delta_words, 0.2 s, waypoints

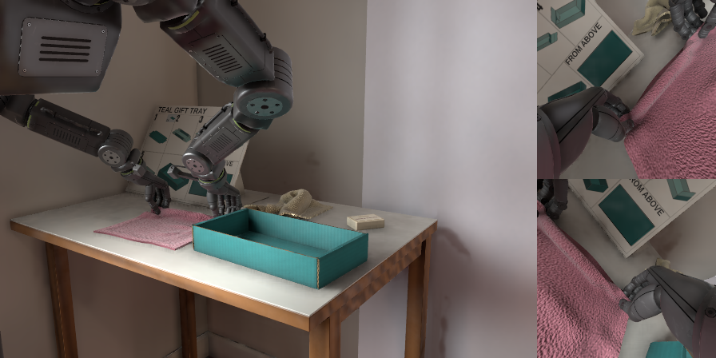R -121 329 1113, 0 100 1, 35 0 94, 0, tips 14 39 100, 17 51 104, 3 52 104, -11 49 102, -23 51 91. L -290 328 1199, 0 100 0, -65 1 -76, 1, tips 14 -40 100, 18 -53 104, 3 -53 104, -11 -49 102, -23 -51 91. Base. Camera 1082, 0 20 98, 100 1 0

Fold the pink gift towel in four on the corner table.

R right 2 down 2 tipaway 0 close 1t506530478i500476489m501488495r500498500l500498500 L left 4 down 3 near 2 tipaway 0 close 1t505470477i499524490m501512496r500502500l500502500 B500500500
